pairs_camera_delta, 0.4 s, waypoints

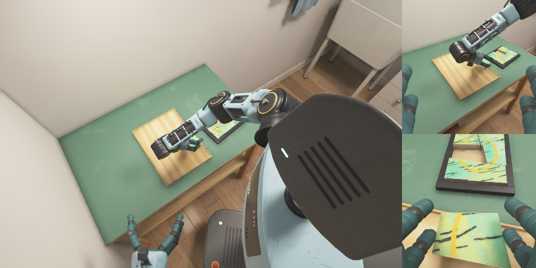R -39 16 1101, 54 -20 81, 74 58 -35, 72, tips 19 -44 131, 19 44 131, -19 46 131, -19 -45 131. L -122 241 622, 0 -65 76, 100 -1 0, 112, tips 19 66 131, 19 -66 131, -19 -66 131, -19 66 131. Base. Camera 1047, -1 -50 -87

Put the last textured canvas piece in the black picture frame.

R: position x=+69 y=-74 z=+32 rotation rx=-1.2 ry=+1.9 rz=-0.5 grip=+1 thumb thumb_x=+0 thumb_y=+0 thumb_z=+0 index index_x=+0 index_y=+1 index_z=+0 middle middle_x=+0 middle_y=-4 middle_z=+0 ring ring_x=+0 ring_y=+4 ring_z=+0 | L: position x=+1 y=-1 z=+0 rotation rx=-0.1 ry=+0.0 rz=+0.0 index index_x=+0 index_y=+0 index_z=+0 | base forward=+0 left=+0 turn_left=+0.0
